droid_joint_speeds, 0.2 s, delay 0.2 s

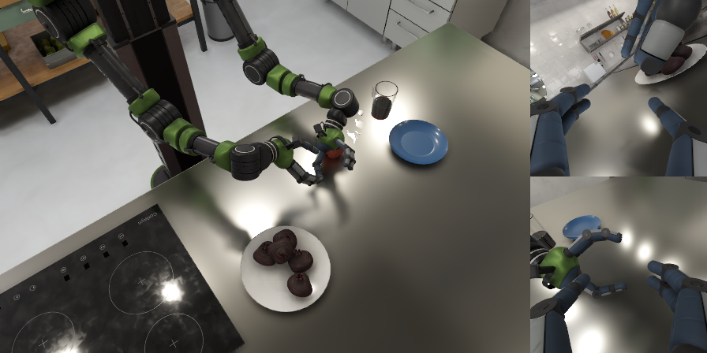R joints -17 41 67 65 -92 43, 717 152 141, 47 69 -55, 82 -58 -3, 80, tips 0 -49 146, 12 48 146, -12 47 147. L joints 17 24 76 65 -89 -21, 745 201 101, 82 -57 0, -44 -63 -65, 82, tips 0 51 146, 12 -47 148, -12 -48 148. Torso joints 664. Camera 1200 -298 1060, -48 28 -83, 57 82 -5

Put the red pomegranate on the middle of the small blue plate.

[0.08, -0.08, 0.26, 0.06, -0.13, 0.15, 0.36, 0.000, 0.000, 0.000, 0.000, 0.000, 0.000, 0.000, 0.000, 0.000, 0.03, -0.35, 0.71, -0.09, 0.07, 1.30, 0.29, 0.000, 0.000, 0.000, 0.000, 0.000, 0.000, 0.000, 0.000, 0.000, 0.000]
